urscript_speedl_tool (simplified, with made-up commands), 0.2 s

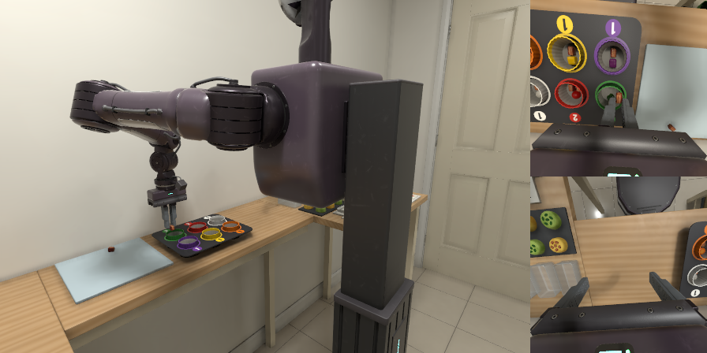R 26 301 1152, 0 100 0, -70 -1 -71, 110. L -318 359 884, 0 100 -1, -72 -1 -69, 11. Base. Camera 442, 0 23 97, 100 2 0

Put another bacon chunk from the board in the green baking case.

right: speedl(in_tool([0.000, -0.003, 0.001, 0.00, 0.00, 0.00]), a=5)
right: rq_move(1)
left: speedl(in_tool([-0.021, -0.062, 0.023, 0.03, 0.03, -0.10]), a=5)
left: rq_move(232)
set_base([0.000, 0.000, 0.00])
